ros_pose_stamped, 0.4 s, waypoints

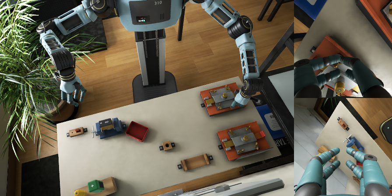R 493 -392 329, 30 -12 -94, -75 58 -32, 14, tips 19 -15 131, 19 15 131, -19 15 131, -19 -15 131. L 505 431 57, 0 0 -100, 77 -64 0, 0, tips 1 -5 131, 19 -13 105, -19 -13 105, -19 13 105. Base. Camera 925 -54 1138, -44 -2 -90, 11 99 -7
right_pose: {position: {x: 0.4934, y: -0.3922, z: 0.3295}, orientation: {x: -0.443, y: 0.881, z: -0.126, w: 0.110}}
right_gripper: {position: 0.0138}
right_thumb: {thumb_x: 0.0190, thumb_y: -0.0148, thumb_z: 0.1311}
right_index: {index_x: 0.0186, index_y: 0.0151, index_z: 0.1313}
right_middle: {middle_x: -0.0186, middle_y: 0.0150, middle_z: 0.1310}
right_ring: {ring_x: -0.0186, ring_y: -0.0150, ring_z: 0.1310}
left_pose: {position: {x: 0.5050, y: 0.4312, z: 0.0570}, orientation: {x: 0.905, y: 0.425, z: -0.003, w: 0.001}}
left_gripper: {position: 0.0000}
left_thumb: {thumb_x: 0.0012, thumb_y: -0.0051, thumb_z: 0.1305}
left_index: {index_x: 0.0186, index_y: -0.0127, index_z: 0.1055}
left_middle: {middle_x: -0.0186, middle_y: -0.0130, middle_z: 0.1052}
left_ring: {ring_x: -0.0186, ring_y: 0.0127, ring_z: 0.1054}
base: {forward: 0.0000, left: 0.0000, turn_left: 0.000}

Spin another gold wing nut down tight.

right_pose: {position: {x: 0.4914, y: -0.3945, z: 0.3298}, orientation: {x: -0.443, y: 0.881, z: -0.125, w: 0.111}}
right_gripper: {position: 0.0140}
right_thumb: {thumb_x: 0.0190, thumb_y: -0.0147, thumb_z: 0.1311}
right_index: {index_x: 0.0186, index_y: 0.0159, index_z: 0.1309}
right_middle: {middle_x: -0.0186, middle_y: 0.0149, middle_z: 0.1310}
right_ring: {ring_x: -0.0186, ring_y: -0.0153, ring_z: 0.1307}
left_pose: {position: {x: 0.4710, y: 0.4273, z: 0.0579}, orientation: {x: 0.906, y: 0.424, z: 0.000, w: 0.001}}
left_thumb: {thumb_x: -0.0003, thumb_y: 0.0004, thumb_z: 0.1322}
left_index: {index_x: 0.0186, index_y: -0.0133, index_z: 0.1056}
left_middle: {middle_x: -0.0186, middle_y: -0.0130, middle_z: 0.1060}
left_ring: {ring_x: -0.0186, ring_y: 0.0131, ring_z: 0.1061}
base: {forward: 0.0002, left: 0.0001, turn_left: -0.001}
